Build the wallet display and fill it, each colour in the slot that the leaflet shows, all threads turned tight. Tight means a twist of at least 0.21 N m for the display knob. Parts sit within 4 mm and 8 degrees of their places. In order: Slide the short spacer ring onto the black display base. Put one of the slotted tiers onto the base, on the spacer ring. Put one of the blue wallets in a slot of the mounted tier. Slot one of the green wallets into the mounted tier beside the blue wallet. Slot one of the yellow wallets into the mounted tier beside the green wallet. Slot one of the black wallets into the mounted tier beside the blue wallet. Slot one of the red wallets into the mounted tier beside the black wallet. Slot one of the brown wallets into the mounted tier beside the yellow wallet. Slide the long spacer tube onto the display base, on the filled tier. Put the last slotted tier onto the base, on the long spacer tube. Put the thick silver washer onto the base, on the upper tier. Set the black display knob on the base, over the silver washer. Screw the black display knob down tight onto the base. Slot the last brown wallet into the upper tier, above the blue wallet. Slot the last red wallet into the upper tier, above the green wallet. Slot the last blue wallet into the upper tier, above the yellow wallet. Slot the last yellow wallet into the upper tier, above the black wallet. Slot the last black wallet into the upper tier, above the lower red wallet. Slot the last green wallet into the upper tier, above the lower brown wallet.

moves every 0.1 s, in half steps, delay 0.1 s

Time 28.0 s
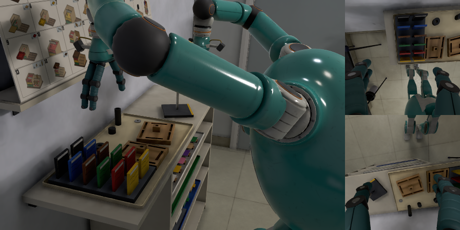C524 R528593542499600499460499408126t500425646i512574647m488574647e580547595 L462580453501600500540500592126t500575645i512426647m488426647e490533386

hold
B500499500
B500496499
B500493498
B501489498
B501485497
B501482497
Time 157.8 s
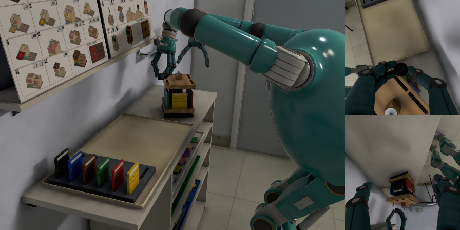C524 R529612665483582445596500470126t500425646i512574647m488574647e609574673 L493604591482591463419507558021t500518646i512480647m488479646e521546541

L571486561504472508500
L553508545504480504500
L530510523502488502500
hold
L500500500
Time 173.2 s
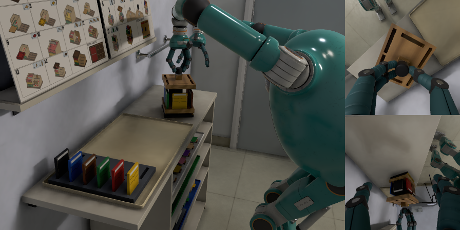C524 R529612665483582445596500470126t500425646i512574647m488574647e609574673 L509604605500600500410500457022t500520645i512481647m488482646e522535533

L500500500500610500500t500488495i500511496m500508497
L500500502500610500500t500487495m500509497
L500498502500610500500t500486495i500513496m500510497
L500498500500610500500t500485495e494512500
L500500500500610500500
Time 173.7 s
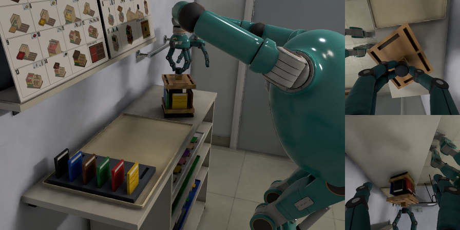C524 R529612665483582445596500470126t500425646i512574647m488574647e609574673 L510604605500600500417500556021t500520645i512481647m488482646e519541532

L500500500500610500500i500513495m500511496
L500500500500610500500
L500498500500610502500
L500498500500610502500e496508496
L500500500500610500500
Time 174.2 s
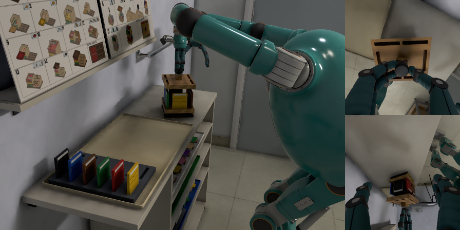C524 R529612665483582445596500470126t500425646i512574647m488574647e609574673 L510604605500600500505500600021t500519645i512481647m488482646e517545532

L500500500500610500500
L498500500500610500500
L498498500500610500500
L498498500500610500500e498506498
L498500500502612500500
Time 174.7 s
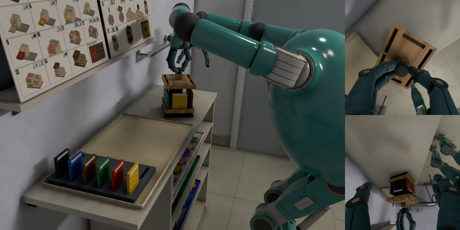C524 R529612665483582445596500470126t500425646i512574647m488574647e609574673 L510604605500600500589500546021t500520646i512481647m488482646e515548531

L498498500502612500500
L498498500500610502500
L498500500500610502500
L498500500500610500500
L498498502500610500500
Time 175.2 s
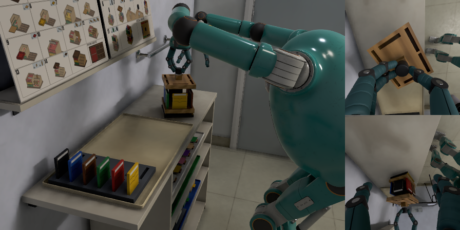C524 R529611665483582445596500470126t500425646i512574647m488574647e609574673 L510604605500600500585500447021t500520646i512481647m488482646e514551531

L498500502500596502500t500492497i500507498m500505498e500504502
L500500500502570502500t500499500i500501500m500501500
L500498500500542500500t500501500i500499500m500499500
L500500500500518500500t500502500i500497500m500497500
Lt500503500i500497500m500496500
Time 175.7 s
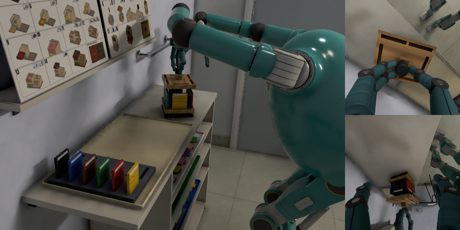C524 R529612665483582445595500470126t500425646i512574647m488574647e609574673 L510604605500600500534500406024t500522646i512480647m488481646e514553531

L500500500t500504500i500495500m500495500
Lm500496500
hold
L500500500500486500500
L502500500500468498500i500500499m500499500
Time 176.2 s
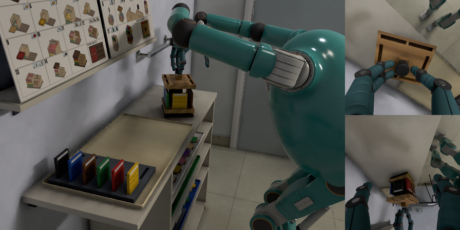C524 R529612665483582445596500470126t500425646i512574647m488574647e609574673 L510604605500600500535500406034t500526646i512475647m488476646e514553531

L502500500500438498500
L500500500500408500500
L500500502500394500500e504484502
L502500502500390500500
L502500500500390500500
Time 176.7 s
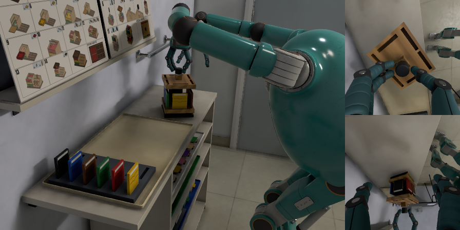C524 R529611665483582445596500470126t500425646i512574647m488574647e609574673 L510604605500600500589500455034t500526646i512475646m488475646e514551531

L502502500500390498500
L498498502500390498500
L498498502500390500500e506484500
L500500500500390500500
L500500500500390500500
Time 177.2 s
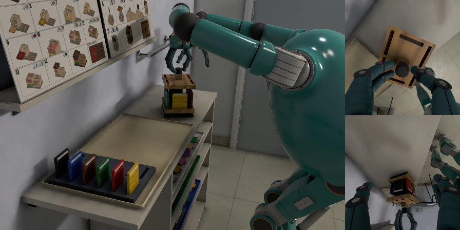C524 R529611665483582445596500470126t500425646i512574647m488574647e609574673 L510604605500600500584500554034t500526646i512475646m488475646e515548531

L500502500500390500500
L500500502500390500500
L500500500500390500500e508482504
L500498500500390500500
L498500500500390500500
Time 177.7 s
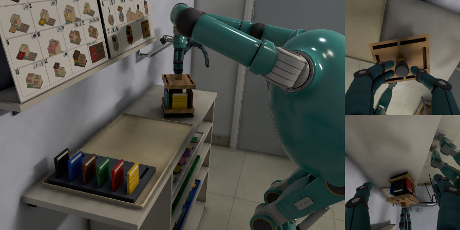C524 R529612665483582445596500470126t500425646i512574647m488574647e609574673 L510604605500600500497500600034t500526646i512475646m488475646e517545532

L498498500502390500500
L498502500500390500500
L500500500500390498500e510480504
L500500500500390498500
L500498498500390500500
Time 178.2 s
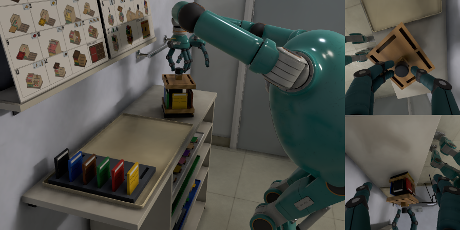C524 R529612665483582445596500470126t500425646i512574647m488574647e609574673 L509604605500600500412500548034t500526646i512475646m488475646e518541532

L500500498500390500500
L500500500500390500500
L500502498500390500500
L502500498500392500500t500496499i500502500m500502500
L502498500500414500500t500494499i500504500m500504500
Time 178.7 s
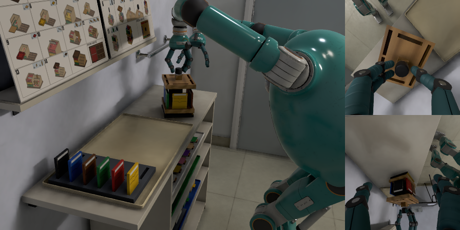C524 R529612665483582445596500470126t500425646i512574647m488574647e609574673 L509604605500600500414500449034t500526646i512475646m488475646e521536532

L500500500500442500500m500504500
L498500500500468500500t500495500i500504500m500504500
Lt500501500i500504500m500504500
L502500500i500501500m500504500
Lt500499500m500499500
